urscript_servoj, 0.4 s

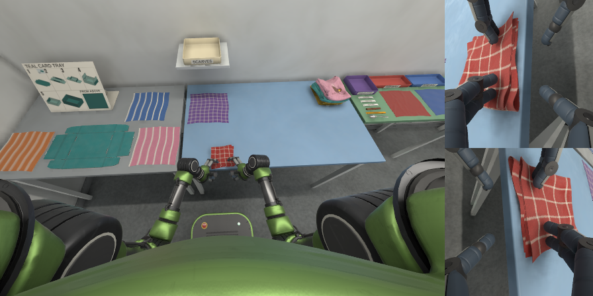R joints -8 -13 103 24 -93 -10, 431 -68 753, 52 51 -69, 80 -2 60, 70, tips 0 -43 146, 12 42 147, -12 45 146. L joints -16 -12 102 24 -90 -5, 426 24 755, 51 -52 -68, -79 1 -61, 59, tips 0 38 145, 12 -38 147, -12 -39 147. Torso joints 621. Base. Camera 96 -3 1608, 48 -2 -88, -4 -100 0
servoj([-0.1337, -0.2304, 1.7917, 0.4229, -1.6239, -0.1785]) # right
rq_move(114) # right
set_thumb([0.000, -0.043, 0.146]) # right
set_index([0.012, 0.042, 0.147]) # right
set_middle([-0.012, 0.045, 0.146]) # right
servoj([-0.2756, -0.2164, 1.7856, 0.4220, -1.5760, -0.0832]) # left
rq_move(136) # left
set_thumb([0.000, 0.038, 0.145]) # left
set_index([0.012, -0.038, 0.147]) # left
set_middle([-0.012, -0.039, 0.147]) # left
set_torso([0.621])
set_base([0.000, 0.000, 0.0000])

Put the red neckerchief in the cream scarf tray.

servoj([-0.1366, -0.2427, 1.8061, 0.4214, -1.6172, -0.1783]) # right
rq_move(138) # right
set_thumb([0.000, -0.033, 0.145]) # right
set_index([0.012, 0.034, 0.146]) # right
set_middle([-0.012, 0.038, 0.146]) # right
servoj([-0.2772, -0.2240, 1.8005, 0.4214, -1.5787, -0.0805]) # left
rq_move(163) # left
set_thumb([0.000, 0.030, 0.146]) # left
set_index([0.012, -0.030, 0.147]) # left
set_middle([-0.012, -0.030, 0.147]) # left
set_base([0.000, 0.000, 0.0002])
